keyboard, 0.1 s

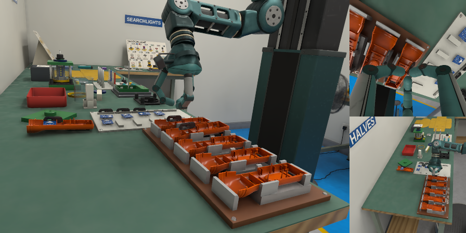R 15 151 632, -5 100 7, -42 -8 90, 11, tips 0 -16 136, 11 7 135, -11 7 135. Base. Camera 225, 2 27 96, 100 -8 0

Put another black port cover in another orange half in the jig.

> a13 r2 w21 i1 j1
